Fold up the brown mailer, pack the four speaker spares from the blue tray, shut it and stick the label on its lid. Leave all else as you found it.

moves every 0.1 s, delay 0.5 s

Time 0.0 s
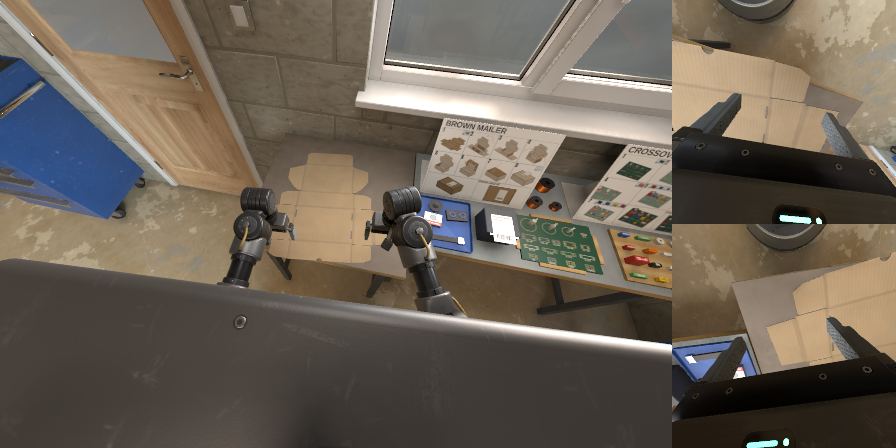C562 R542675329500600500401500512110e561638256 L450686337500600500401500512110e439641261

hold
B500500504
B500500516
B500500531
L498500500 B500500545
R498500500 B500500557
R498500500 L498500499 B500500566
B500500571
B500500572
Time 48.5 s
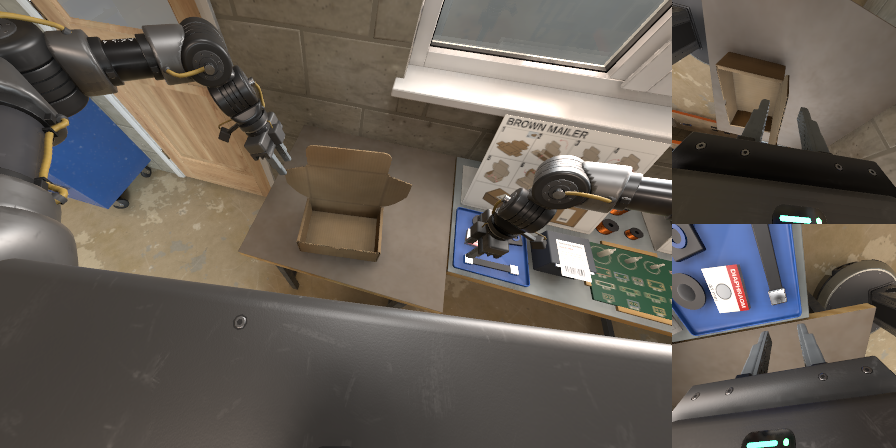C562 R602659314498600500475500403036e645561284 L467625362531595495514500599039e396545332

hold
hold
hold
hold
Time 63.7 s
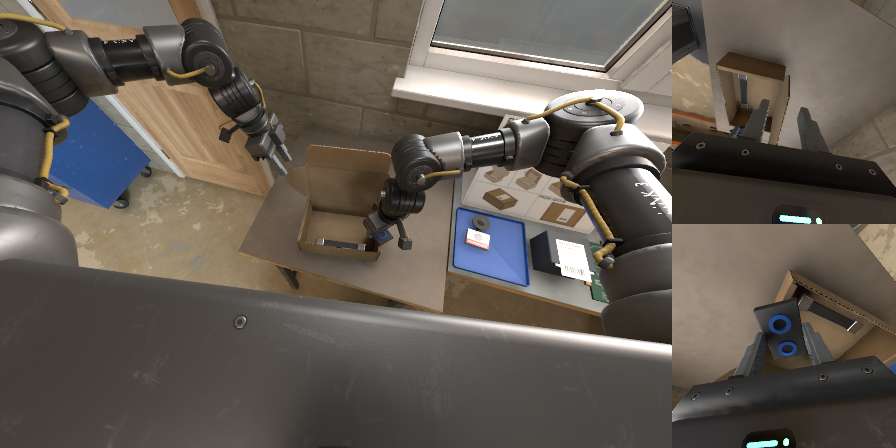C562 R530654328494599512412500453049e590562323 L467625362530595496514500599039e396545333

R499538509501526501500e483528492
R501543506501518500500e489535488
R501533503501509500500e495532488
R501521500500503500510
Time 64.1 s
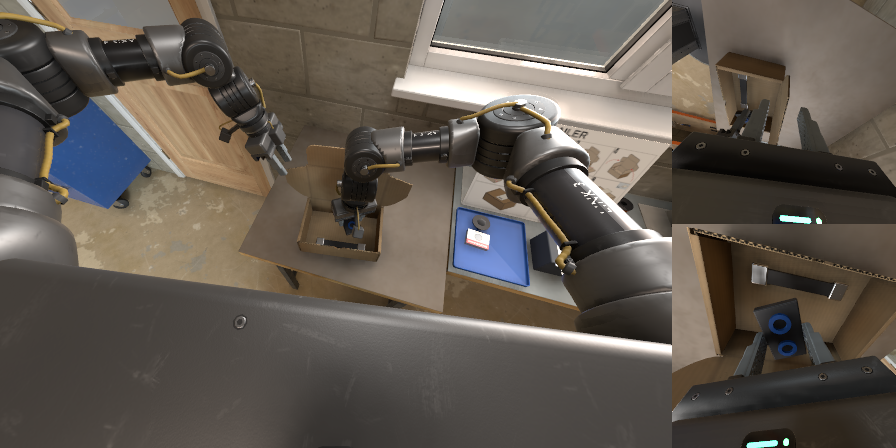C562 R511658337497599513403501475049e569566324 L467625362530595496514500599039e396545332

R502509500500500500508
hold
R501501500
hold
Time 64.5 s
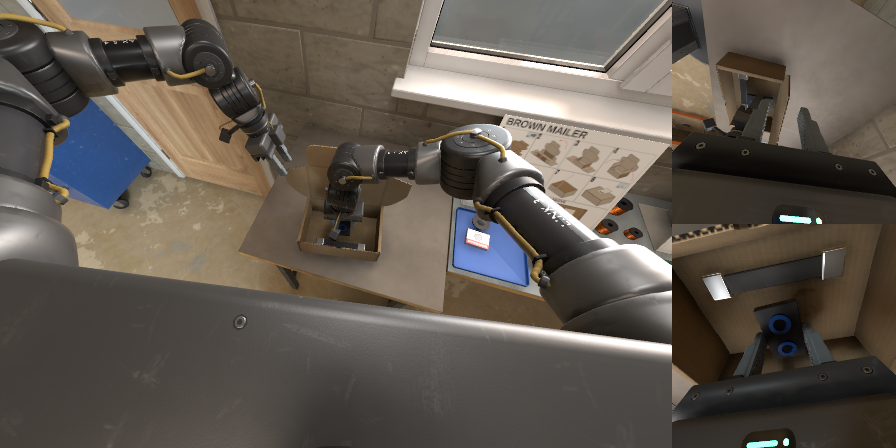C562 R507673342502599514401500511049e560578321 L467626362530595496514500599039e396545332

hold
hold
hold
hold
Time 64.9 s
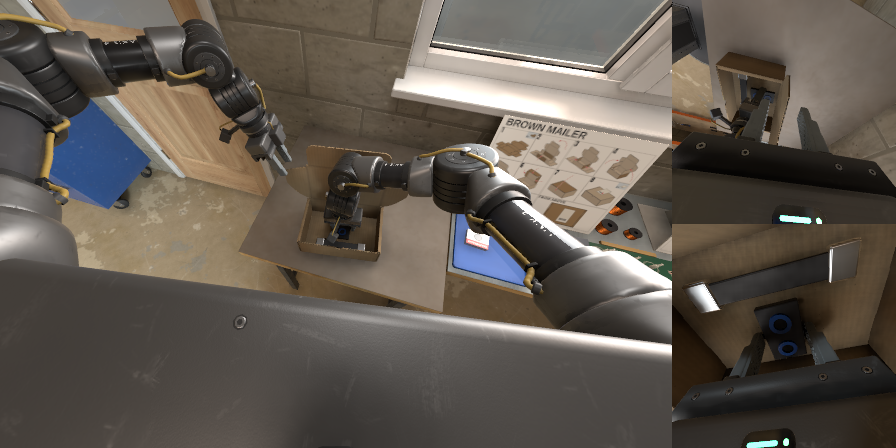C562 R508679342502599514401500514057e559584319 L467626362530595496514500599039e396545333

R501500501
hold
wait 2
R501477497500496500500
R501455495500490500500
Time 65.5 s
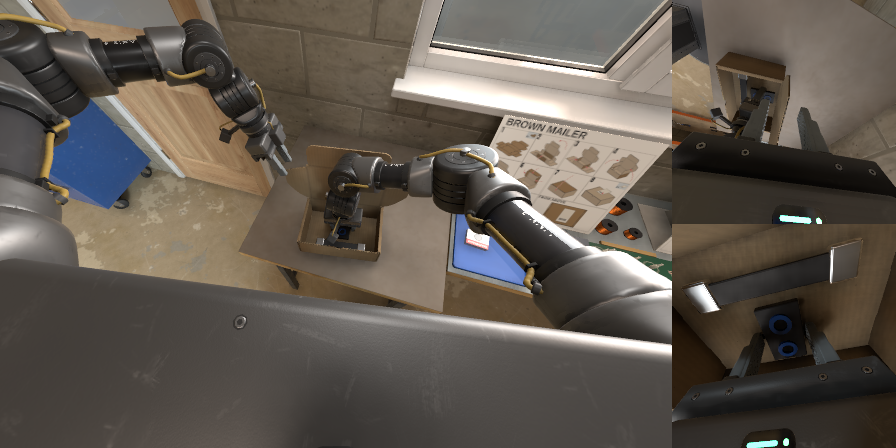C562 R508679342502599514401500514057e559584319 L467626362530595496514500599039e396545333

R501453492500479500500
R503462487500470500500e519470510
R517471483500471500500e529474507
R532481480499478500500e537472505
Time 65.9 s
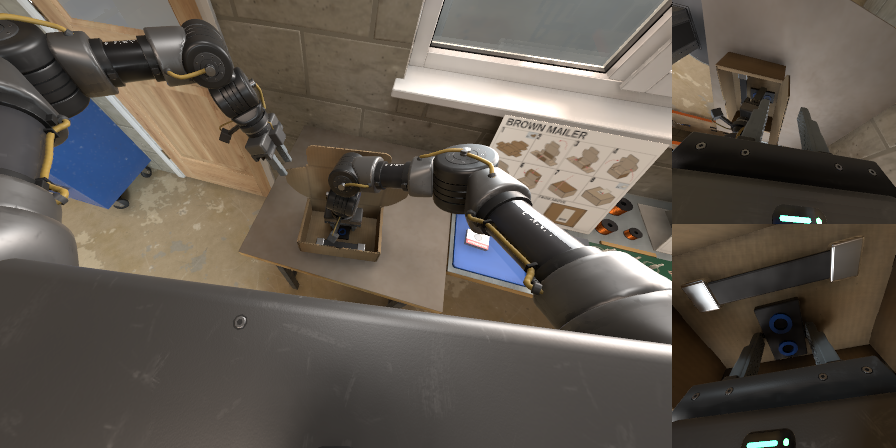C562 R508678342502599514401500513057e559584319 L467626362530595496514500599039e396545332

R545489479499485500500e546479500
R554494477499489500518e554490493
R559497478499493500500e559493488
R560498481499498499500
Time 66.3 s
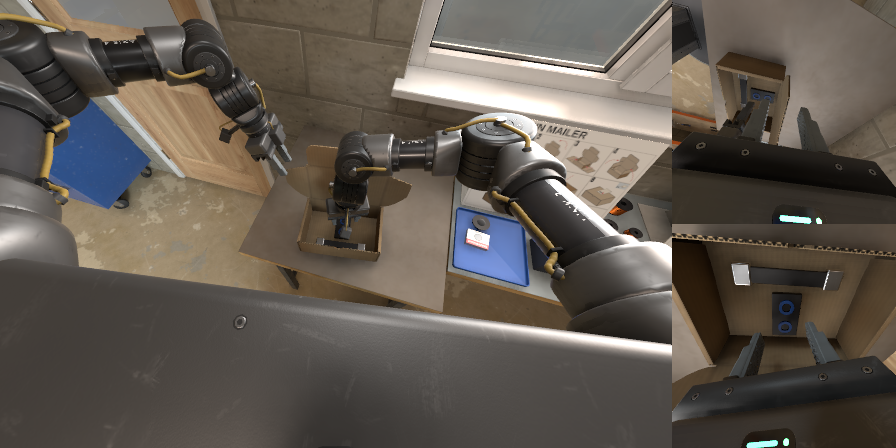C562 R509659338497599515402500479057e567572323 L467626362531595496514500599039e396545333

R560499485498505499500
R559500490497509499500
R559501497498509499500
R558502506499508500500e549493470
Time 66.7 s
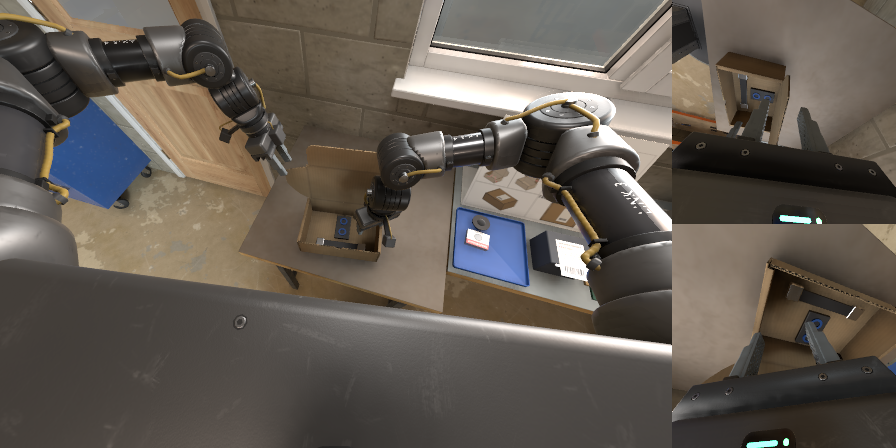C562 R530655328494599513409500459057e587564323 L467626362531595496514500599039e396545332

R557504515500506500500e542494470
R554505523500504500500e534495473
R554506526501503500500e528496475
R554506527501502500500
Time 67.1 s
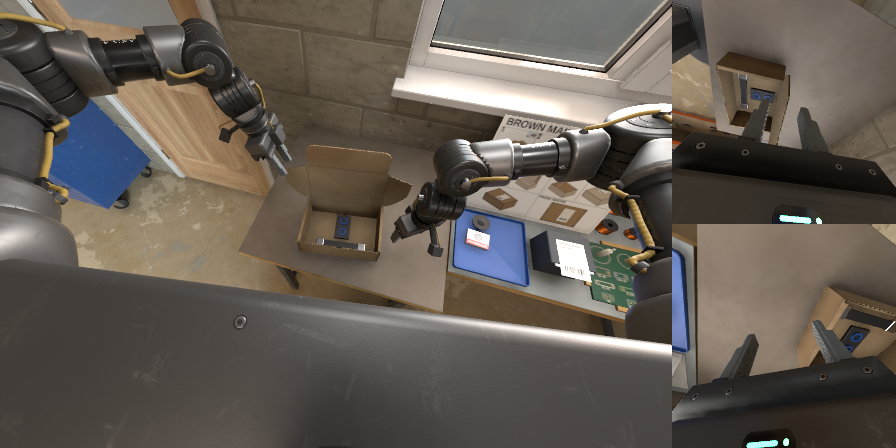C562 R556654323496599511406500466075e612562314 L467625362530595496514500599039e396545333

R554506527501502500500
R555506527501503500500
R555507525502503500500
R554511521502503500500e507502491
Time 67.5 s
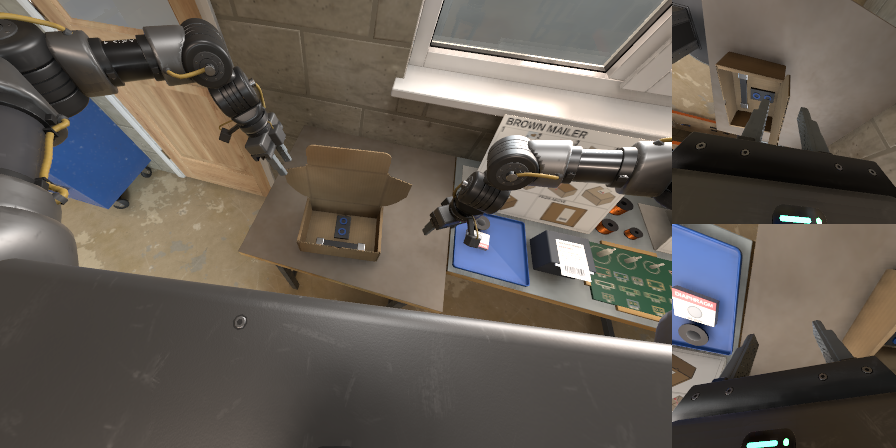C562 R581656331497599511403500474075e630559302 L467625362530595496514500599039e396545333

R552519511e505506493
R547525502e504511492
R529518498
hold
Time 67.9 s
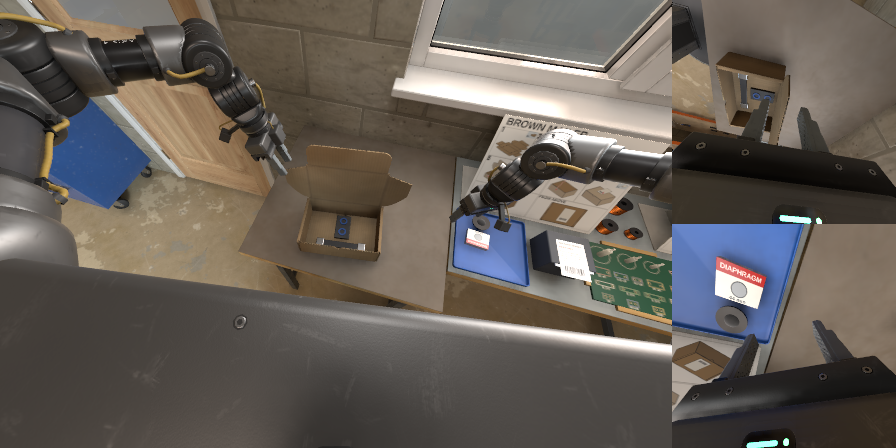C562 R605659343497599512403500478075e639559293 L467625362530595496514500599039e396545333

hold
hold
hold
hold
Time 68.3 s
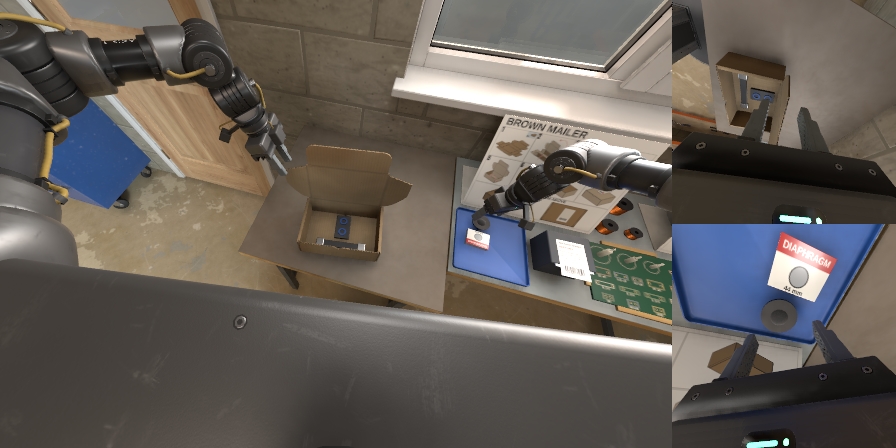C562 R626668347497599513402500480075e641562290 L467626362530595496514500599039e396545332

hold
R499501500
hold
hold
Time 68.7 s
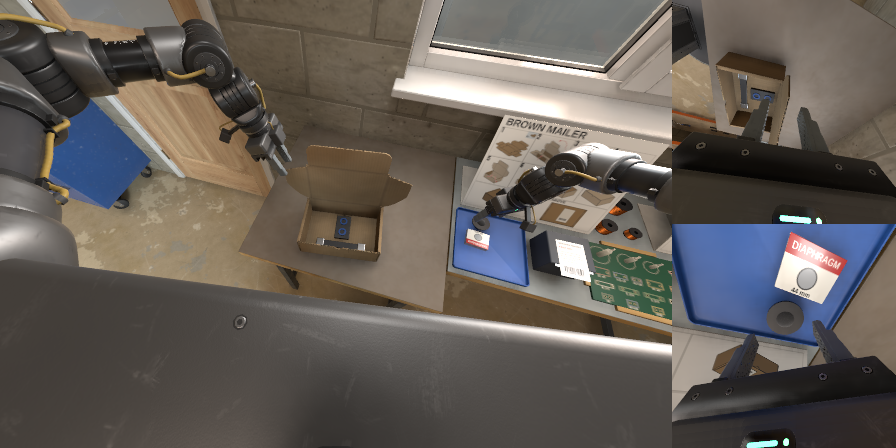C562 R627668347497599514402500479075e642563289 L467626362530595496514500599039e396545333

hold
hold
R499513500
R498524501
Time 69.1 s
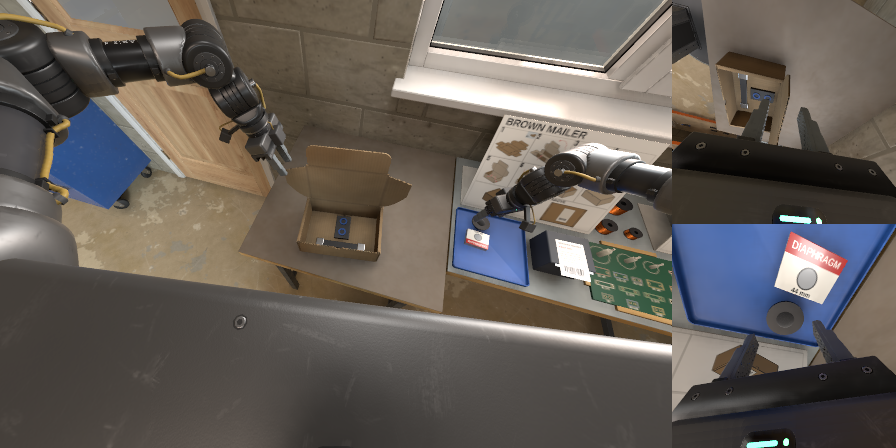C562 R626669347497599514402500479075e641563289 L467626362530595496514500599039e396545333

R498524500
R499517500
R500509500
hold
hold
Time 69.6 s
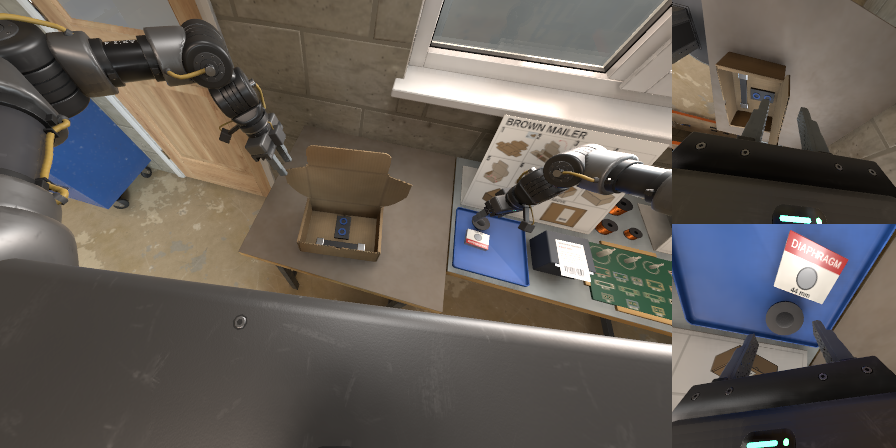C562 R626671347497599514402500479075e641564290 L467626362530595496514500599039e396545333

R500500499500500500460
R500500500500500500460
R500500500500500500460
R500499500500500500460
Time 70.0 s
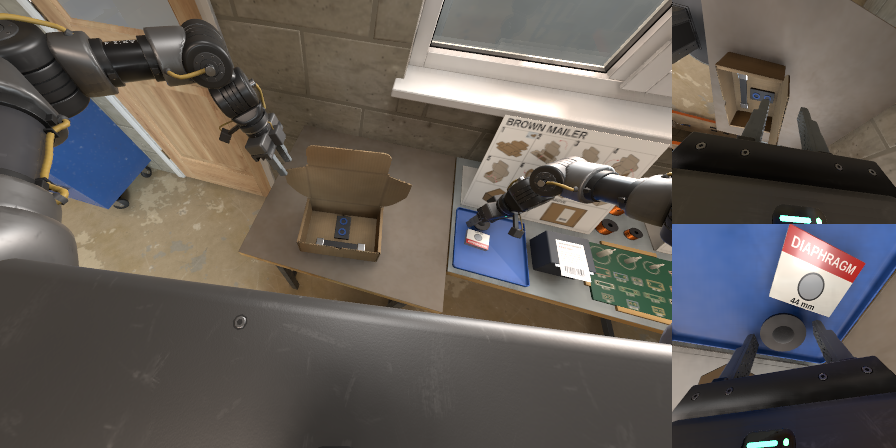C562 R625679347497599514402500479075e638570291 L467626362530595496514500599039e396545332

R500499500500500500490
R500499500500500500490
R500496500500500500490
R500478500
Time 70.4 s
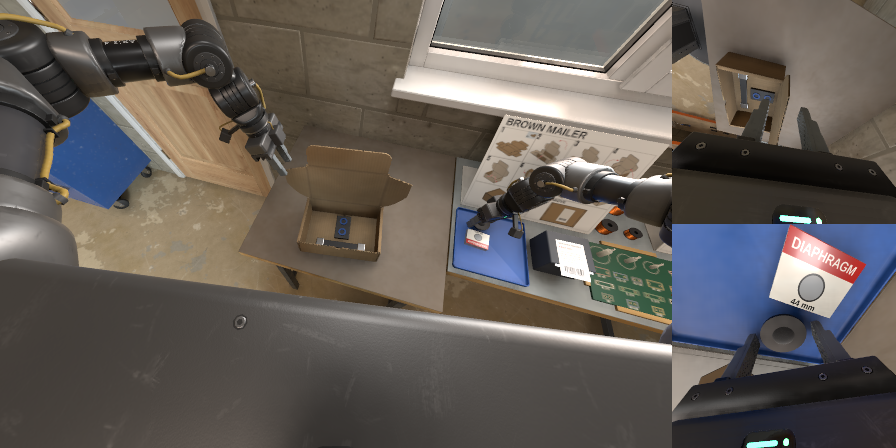C562 R626679347497599514402500479064e638570291 L467626362530595496514500599039e396545333

R500462500
R500471499
hold
R499499500
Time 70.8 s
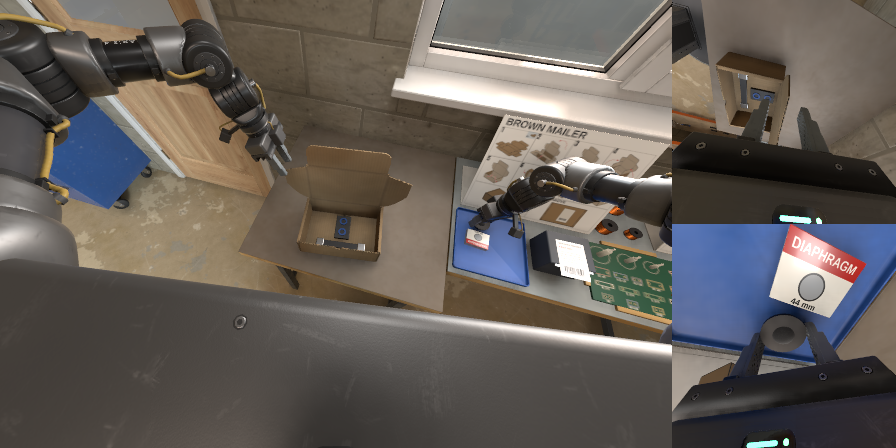C562 R625678347497599514402500479057e638570291 L467626362530595496514500599039e396545333

hold
hold
hold
hold
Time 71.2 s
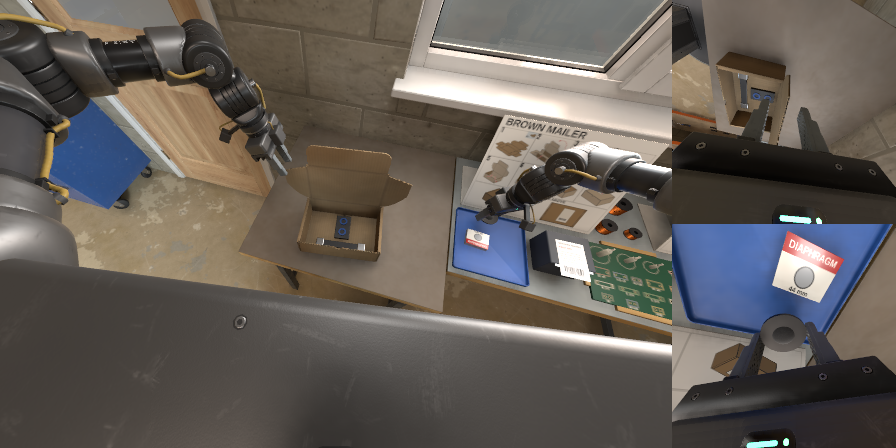C562 R626667347497599514402500479057e642563289 L467626362530595496514500599039e396545333

hold
R484482493e505487497
R466467485500499500500e508478495
R454471480500494500500e503483500
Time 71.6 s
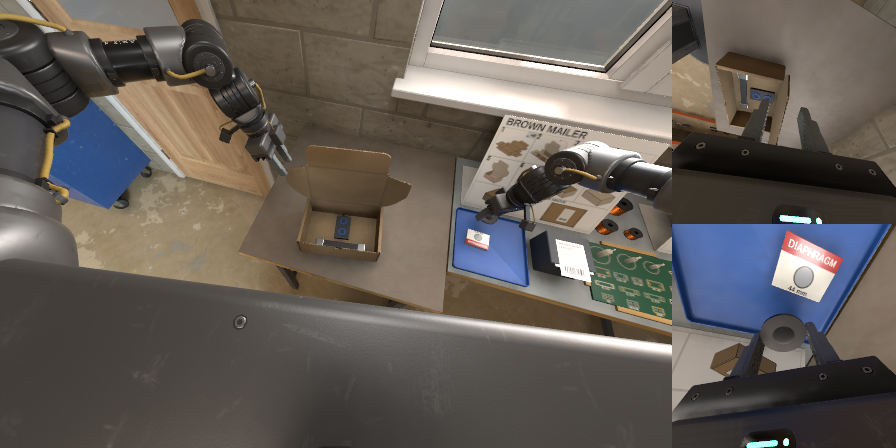C562 R625668347497599514402500479057e641563289 L467626362530595496514500599039e396545332

R446483479500488500500
R444492480499486500500
R442496481499485500500
R442498480500485500500
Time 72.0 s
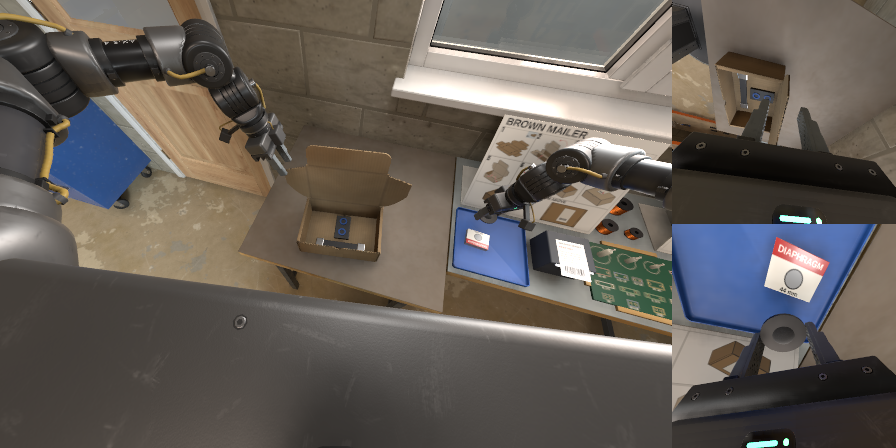C562 R620662345497599514402500479057e642561288 L467626362530595495514500599039e395545332

R441497479500485500500e477502525
R442496479499486500500e473501528
R443497480499486500500e468504529
R442498484500487500500e462505531
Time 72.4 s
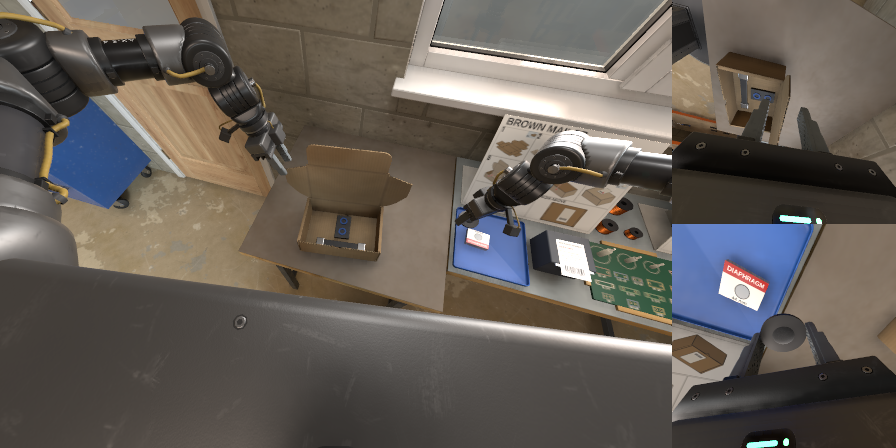C562 R598655336495599513407501463057e642556290 L467625362530595496514500599039e396545333

R441498490500489501500e453504532
R441499498
R440499506
R443501514
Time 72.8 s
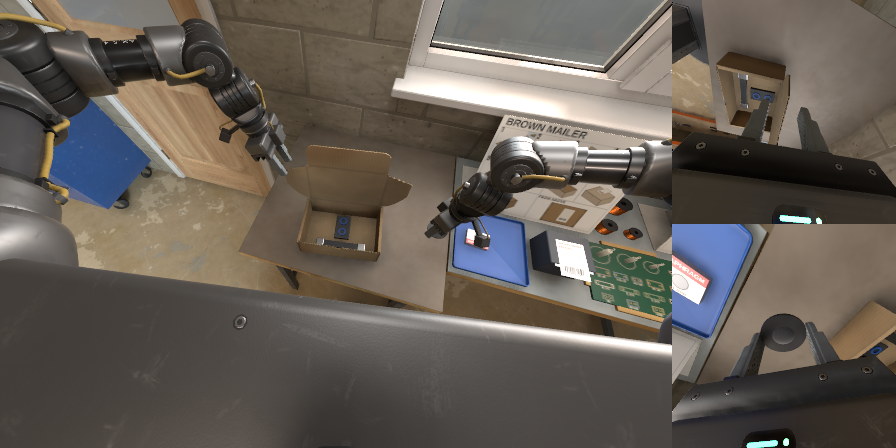C562 R572655327493599512418501443057e631558301 L467626362530595496514500599039e396545333

R448505521
R461516525e457510511
R474529527
R487544521
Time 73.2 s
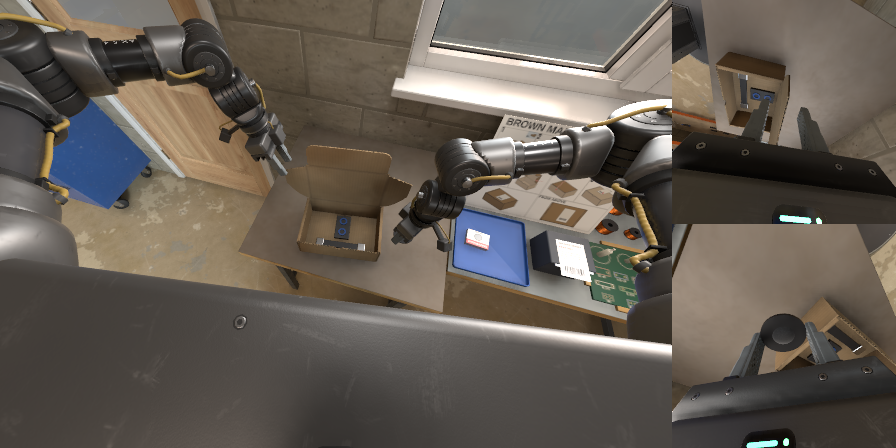C562 R546654324491599511425500433057e612560315 L467626362530595496514500599039e396545332

R497553512
R501540504
R502523501501499500510
R502509500501499500508
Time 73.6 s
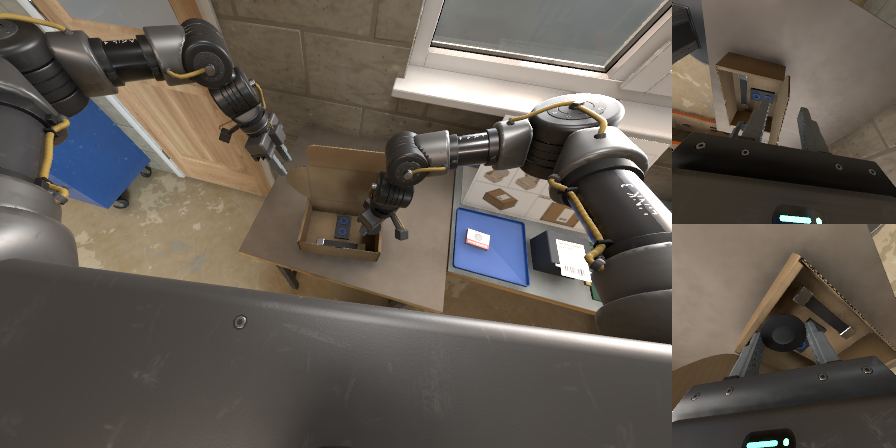C562 R526659333491599510425500434057e590564323 L467625362530595496514500599039e396545333

hold
hold
hold
hold
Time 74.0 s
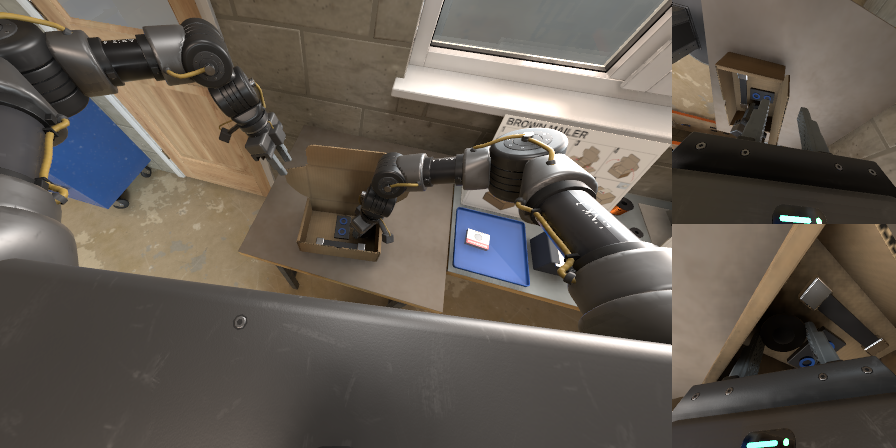C562 R523677338490599510425500434057e582577320 L467625362530595496514500599039e396545332

hold
hold
hold
R500500500
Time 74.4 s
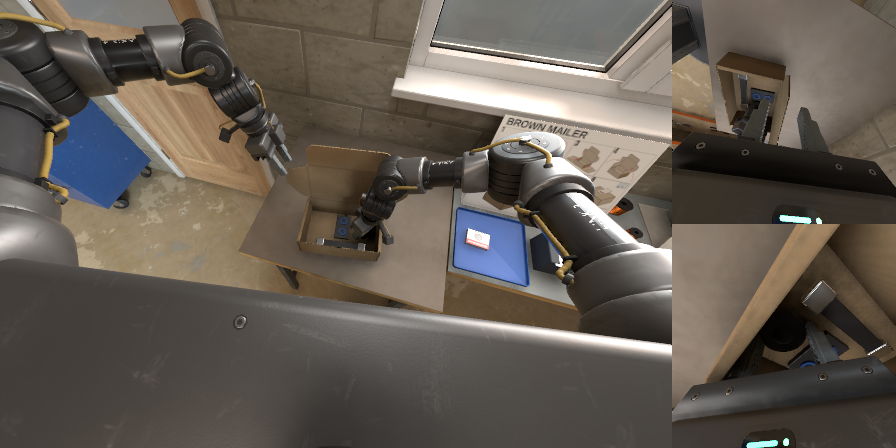C562 R524678338490599511426500433059e583578320 L467625362530595496514500599039e396545333

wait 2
R500476498e503483505
R501453494e507466509
R505449488
R511457481
R525469477
R539483475499499499508
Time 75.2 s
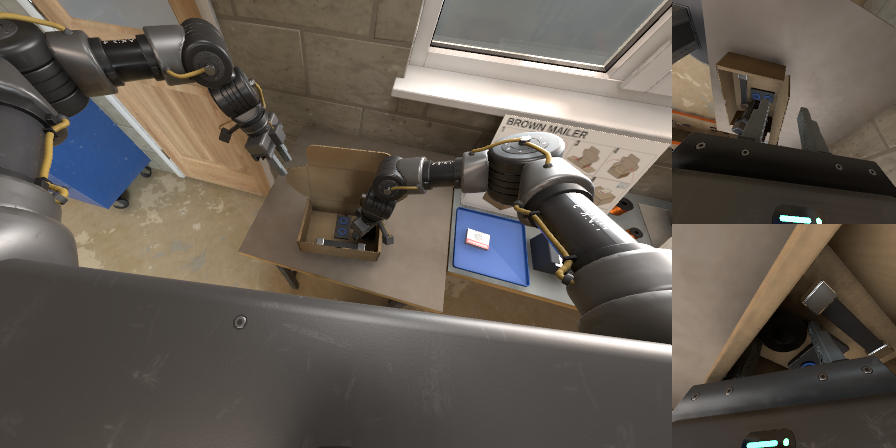C562 R524678338491599510426500433065e583578320 L467625362530595496514500599039e396545332

R549493479499489499500
R554497485499477498500e553490480
R557499489498472498500e551486477
R555500493498473498500
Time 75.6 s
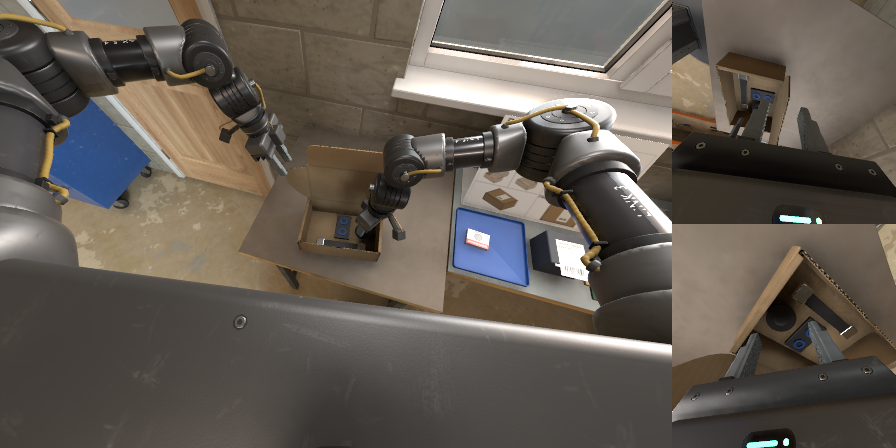C562 R528657332490599511426500433065e589565323 L467626362531595496514500599039e396545333

R555503499499482500500
R555505505500492502500
R556506509501497503500
R556507512502499503500e534497466
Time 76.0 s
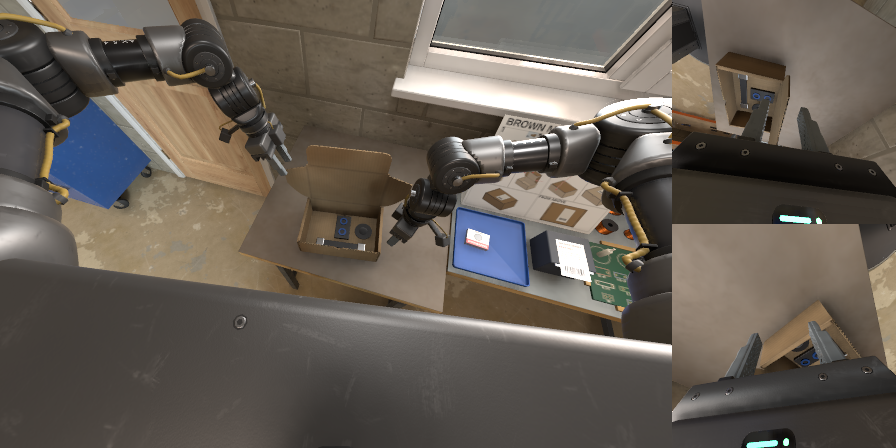C562 R549654324490599508443501418069e608561316 L467625362530595496514500599039e396545332

R556507513502500503500
R554507513502500503500
R554509511501500503500
R553512508501500503500
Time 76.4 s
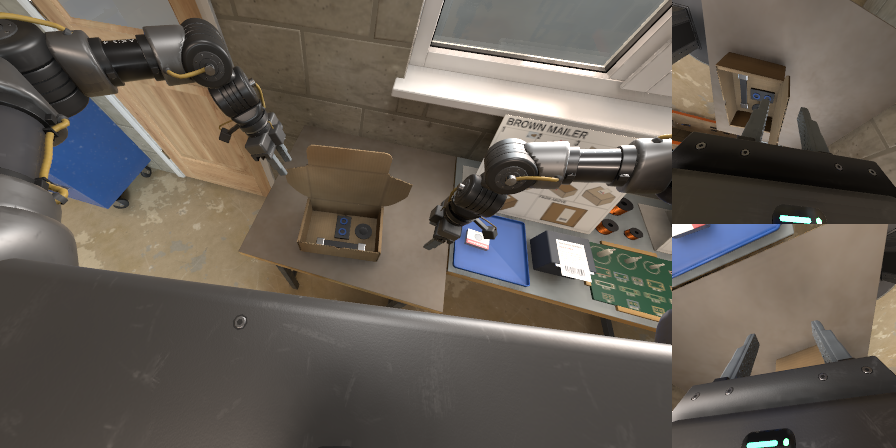C562 R573656324488599505463500407073e629557303 L467625362531595496514500599039e396545332

R552520503e510506483
R545525497e506508488
R526516498e503506493
R508506499e501502497
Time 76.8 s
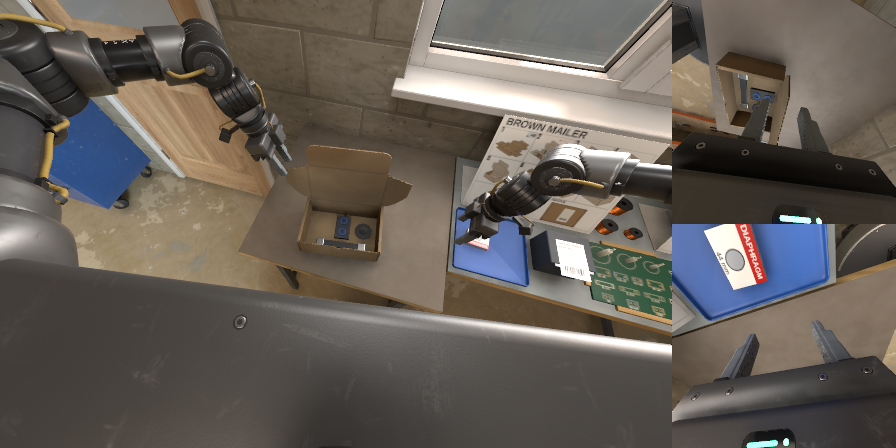C562 R597659330483598507463500407073e643557288 L467625362530595496514500599039e396545333

hold
R499499500
hold
hold
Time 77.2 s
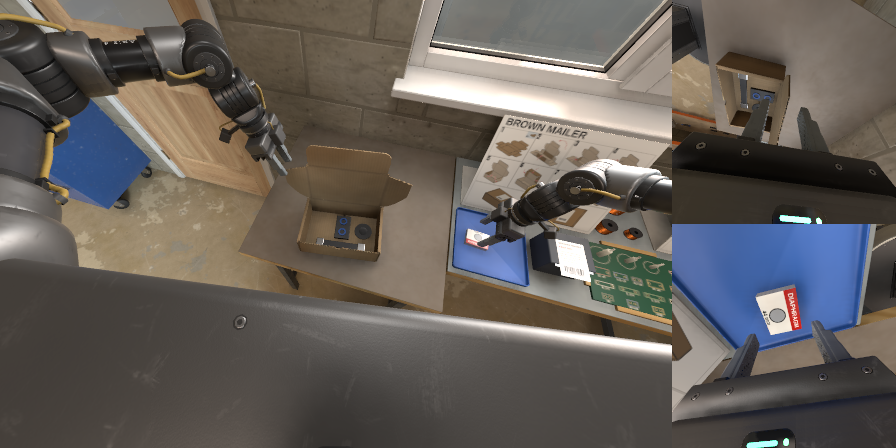C562 R618668331481598507464500407073e647560281 L467626362530595496514500599039e396545333

R499513500
R498525500
R498524499
R499516500
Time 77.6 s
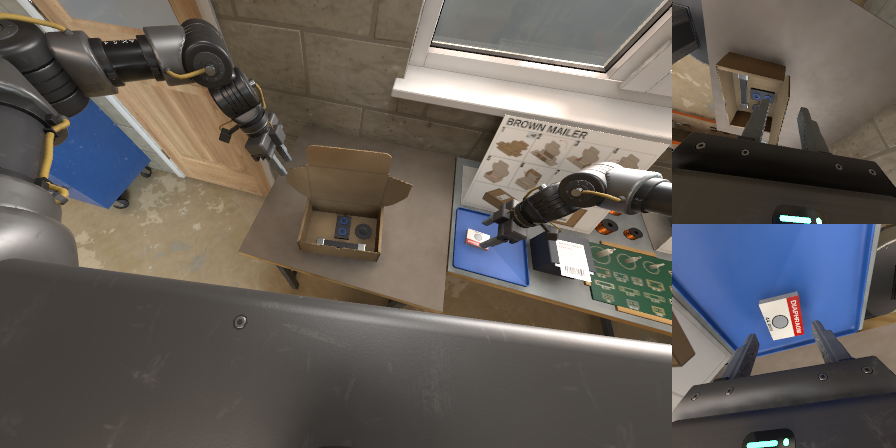C562 R619668331481598508463500407073e648560281 L467626362530595496514500599039e396545333

R500508500
hold
hold
R500500500500500500460
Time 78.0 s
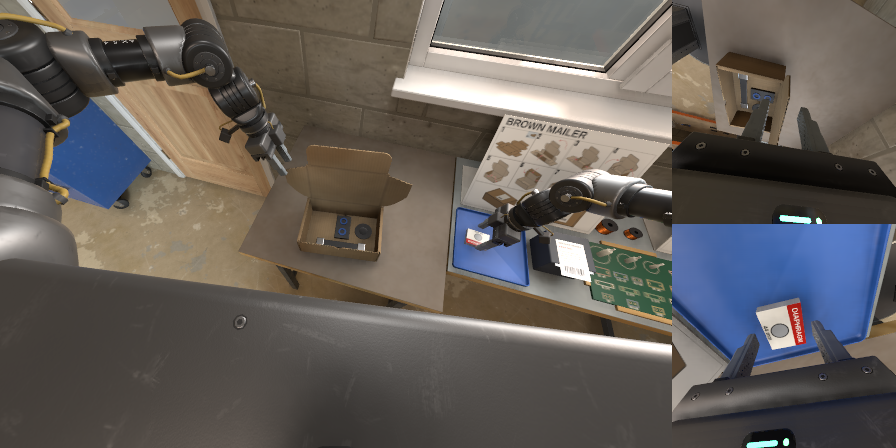C562 R618675331481598507464500407073e646564282 L467625362530595496514500599039e396545333

R500500500500500500460
R500500500500500500460
R500500500500500500460
R500500500500500500490
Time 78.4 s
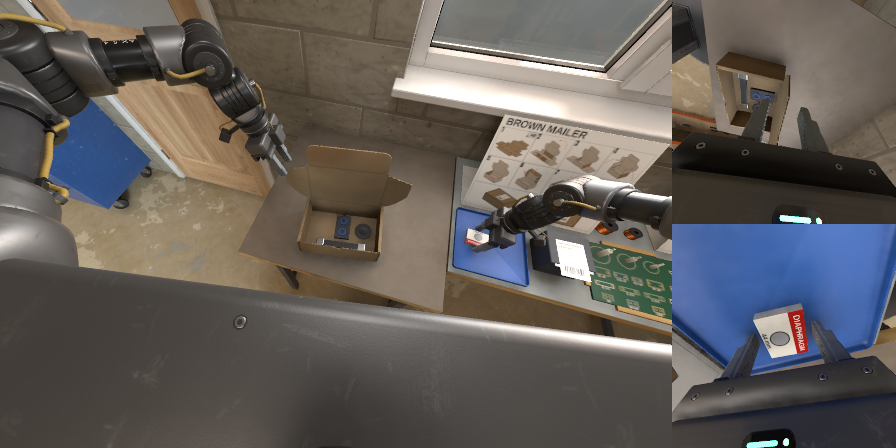C562 R618678331481598508463500407073e645567283 L467625362530595496514500599039e396545333

R499500500500500500490
R500489500500500500490
R500468500
R500465499
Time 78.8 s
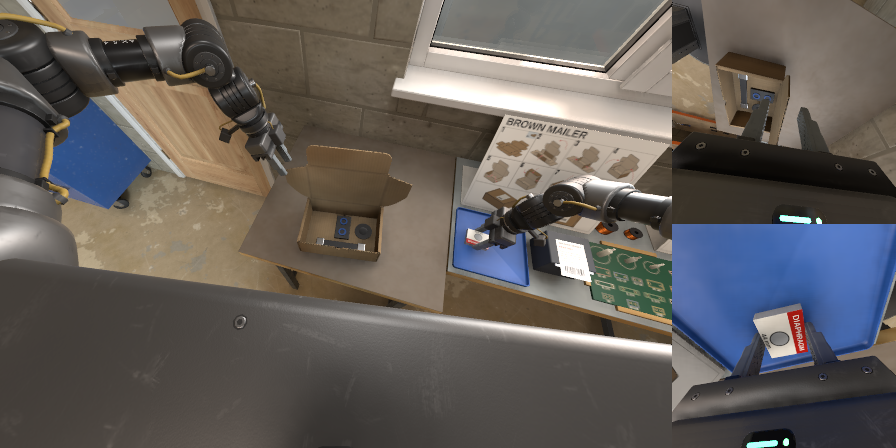C562 R618678331481598508463500407053e645567283 L467626362530595496514500599039e396545332

R500481499
hold
hold
R500500500
hold
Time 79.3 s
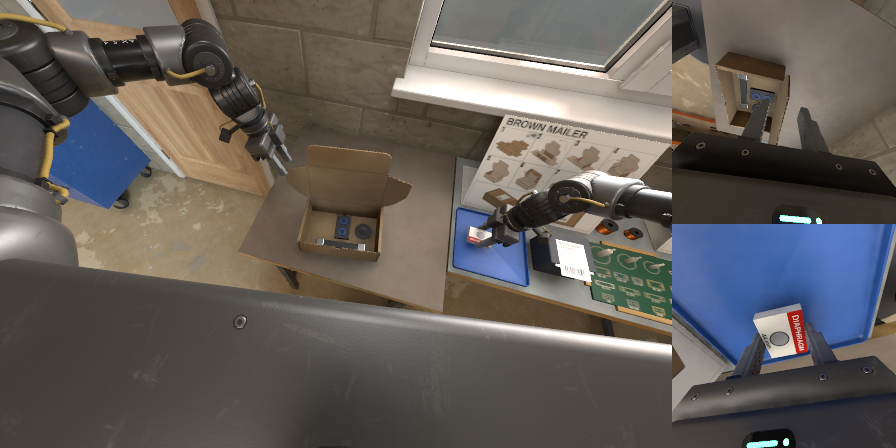C562 R618672331481598508463500407053e647563281 L467626362530595496514500599039e396545332

hold
hold
hold
hold
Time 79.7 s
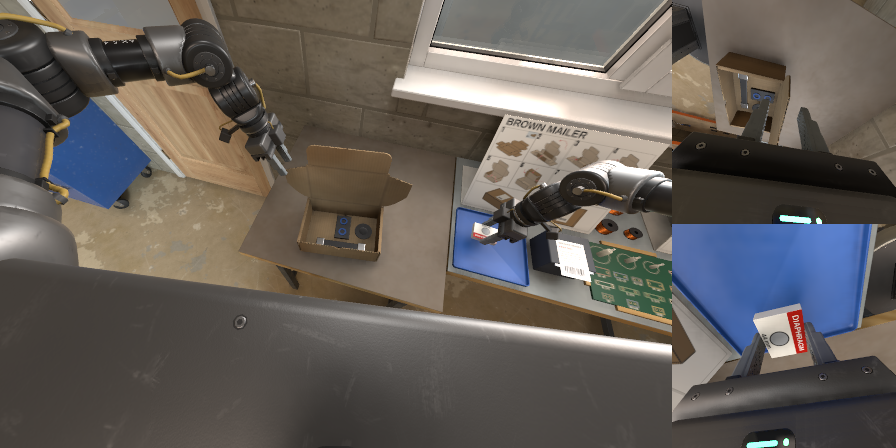C562 R618667331481598508463500407053e648560280 L467626362530595496514500599039e396545333

R483483497e501488502
R464467494
R452470492
R445483492
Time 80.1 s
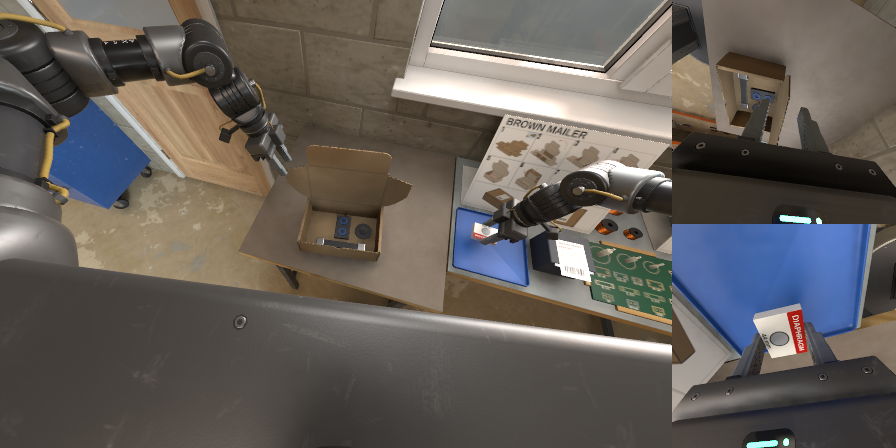C562 R618667331481598508463500407053e648560280 L467625362530595496514500599039e396545333

R441492492
R441497493e479503529
R440497493e473505533
R440496492e470504534
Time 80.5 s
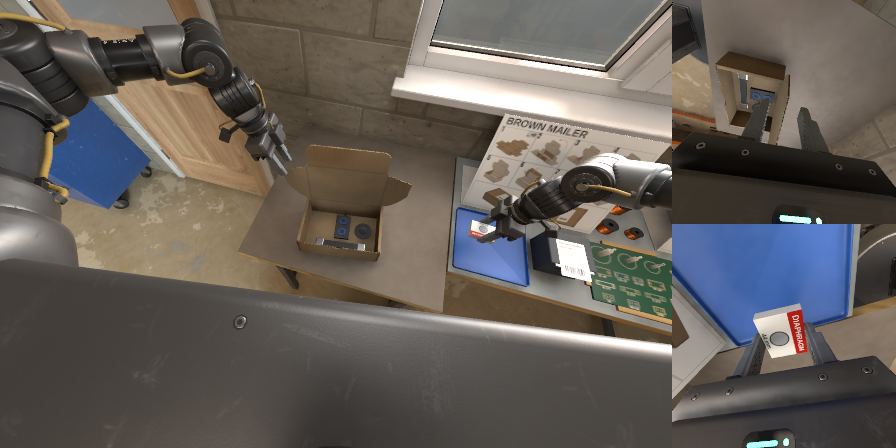C562 R610660329481598508463500407053e648556280 L467625362530595496514500599039e395545332

R440496492500502500500
R442497495500505500500
R448498499500517501500
R452499503500529501500
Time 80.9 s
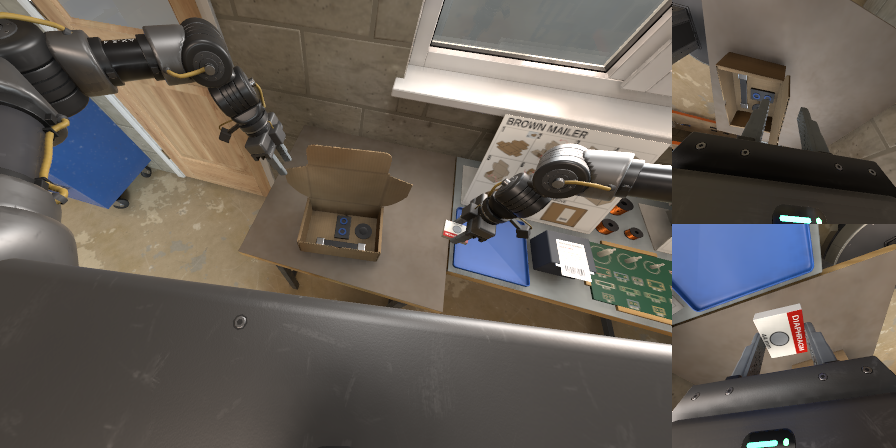C562 R586655326481598508463500407053e642556290 L467625362530595496514500599039e396545332

R455500505500535500500e449505531
R455500507500536500500
R453500510501531500500
R450501512501525500500
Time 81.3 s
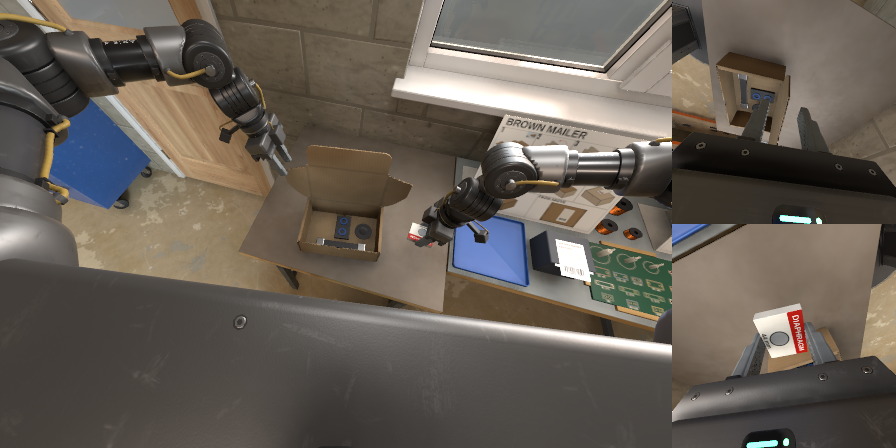C562 R560654323482598508460500408053e627559305 L467626362530595496514500599039e396545333

R448502516500516500500
R445502519500509500500e439501511
R444502520500507500500e439500507
R444502520500507500500e441503502
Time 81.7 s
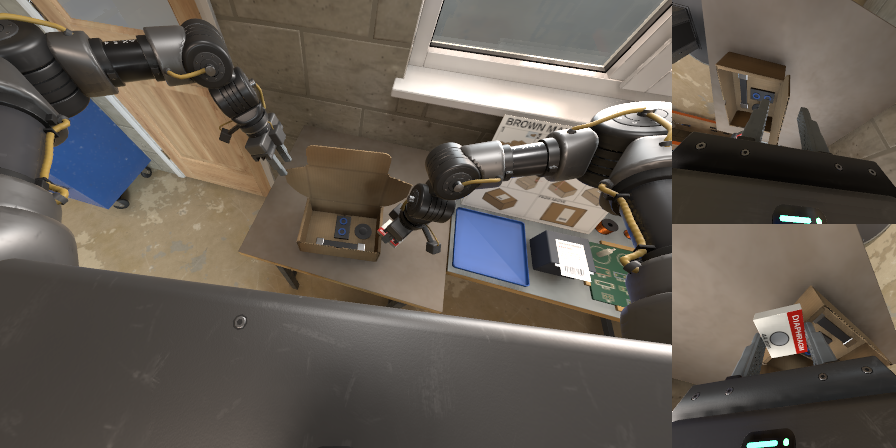C562 R540654325487598516422500437053e605562317 L467626362530595496514500599039e396545333

R449505519501508500500e446507497
R457510518501512501500e452508494
R473519515501522501500
R489529513501530501500
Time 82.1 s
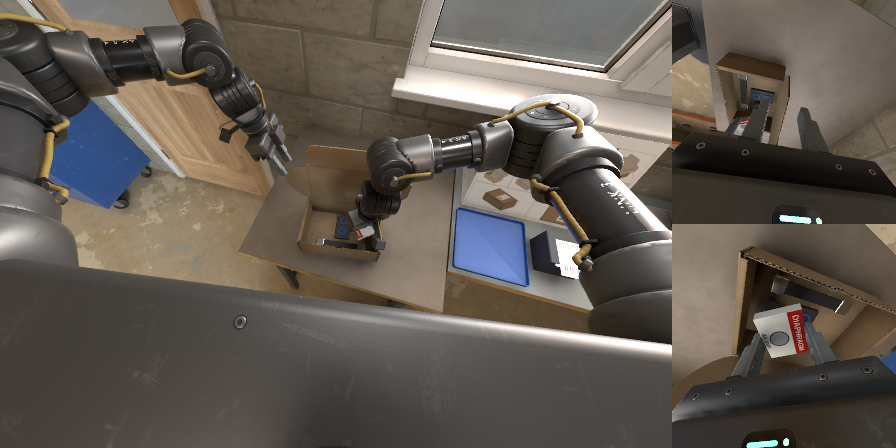C562 R517655332492598519408500461053e578564324 L467626362530595496514500599039e396545332

R498539510501527500500e480538484
R501544506501519500500e486546480
R502534502501510500500e494535484
R502521501501503500510e499520491
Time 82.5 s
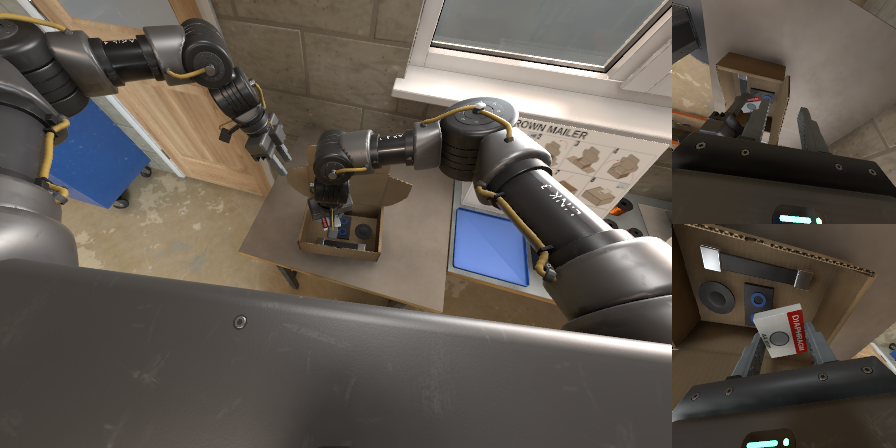C562 R495658340495598520403500474053e554567324 L467626362530595496514500599039e396545333

R502510501500500500509
R502503500500500500500
hold
hold
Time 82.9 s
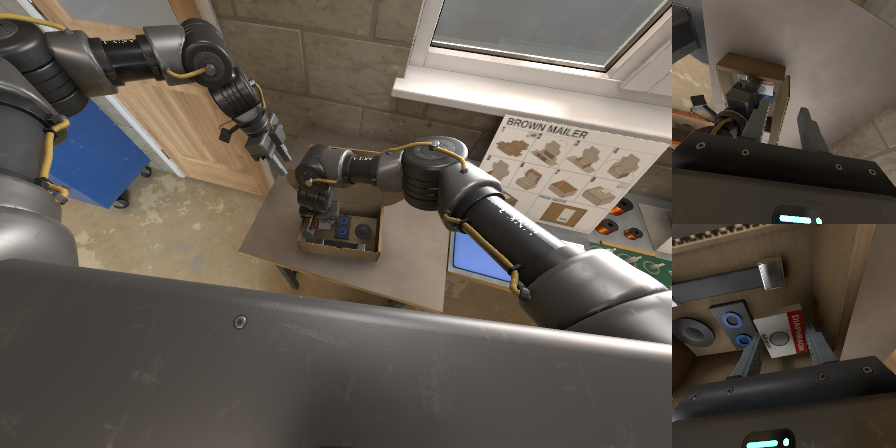C562 R491673344503598521401500511053e543582316 L467626362530595496514500599039e396545332

hold
hold
hold
hold
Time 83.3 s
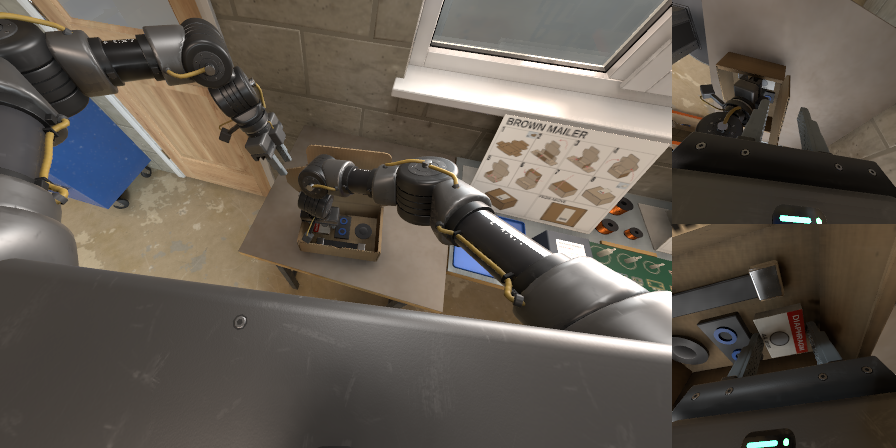C562 R491678345503598521401500514062e542587314 L467625362530595496514500599039e396545333

R500478498500497500500
R499456496500492500500
R498451493500481500500
R499455490500472500478
R507460490500468500500e526461517
R519465491499468500500e534450518
R535469492499469500500e548459513
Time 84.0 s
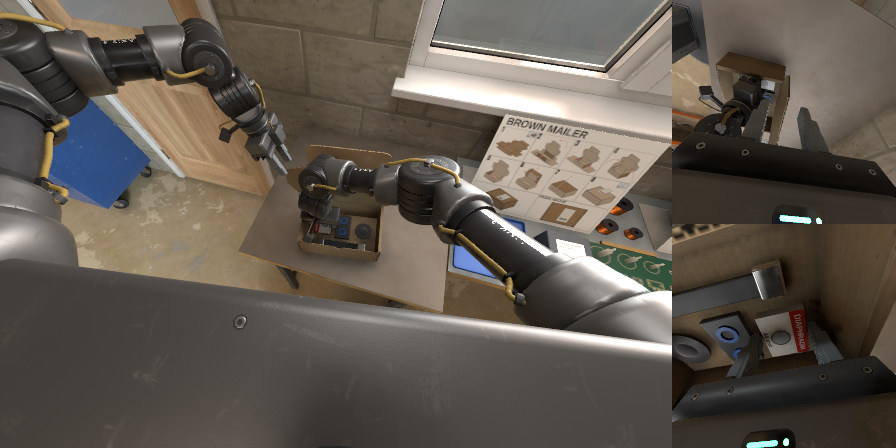C562 R491675344503598521401500513062e544585315 L467625362530595496514500599039e396545332

R547473492499470500500e559472506
R552475493500471500500e565475501
R553475494500471501500 Le499498501
R551475494500471501500
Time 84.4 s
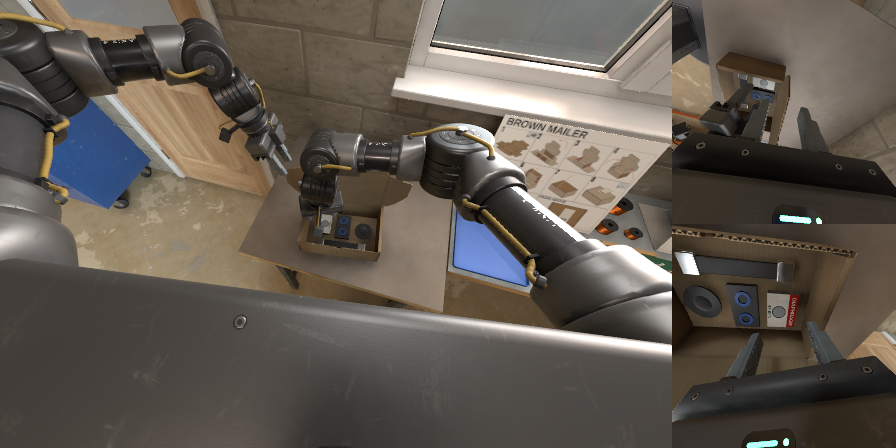C562 R492655341495597522403500476062e553572322 L467625362531595496514500599039e396545333

R551474494500471500500
R551476493500471500500
R550476495500472501500
R546479503500475501500
